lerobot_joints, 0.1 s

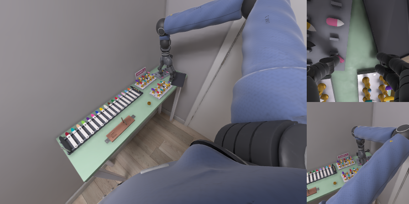R joints 117 47 -130 96 -78 19 -68, 747 -447 35, -15 -5 -99, -92 -35 16, 81, tips 0 -52 176, 15 51 178, -15 51 178. Torso joints 601. Base. Camera 126 -39 572, 58 -27 -77, -42 -91 0
{"j1.pos": 116.9, "j2.pos": 47.4, "j3.pos": -129.7, "j4.pos": 96.2, "j5.pos": -77.7, "j6.pos": 19.0, "j7.pos": -68.0, "grip.pos": 53, "thumb_x.pos": 0.0, "thumb_y.pos": -52.3, "thumb_z.pos": 176.2, "index_x.pos": 15.2, "index_y.pos": 50.7, "index_z.pos": 178.2, "middle_x.pos": -15.2, "middle_y.pos": 50.9, "middle_z.pos": 178.3, "t1.pos": 600.7, "forward.pos": 0.0, "left.pos": 0.0, "turn_left.pos": 0.0}

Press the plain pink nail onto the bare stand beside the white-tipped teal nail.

{"j1.pos": 117.8, "j2.pos": 47.9, "j3.pos": -130.7, "j4.pos": 97.2, "j5.pos": -77.0, "j6.pos": 17.3, "j7.pos": -77.6, "grip.pos": 53, "thumb_x.pos": 0.0, "thumb_y.pos": -52.1, "thumb_z.pos": 176.1, "index_x.pos": 15.2, "index_y.pos": 49.9, "index_z.pos": 177.8, "middle_x.pos": -15.2, "middle_y.pos": 50.1, "middle_z.pos": 177.9, "t1.pos": 600.8, "forward.pos": 0.0, "left.pos": 0.0, "turn_left.pos": 0.0}
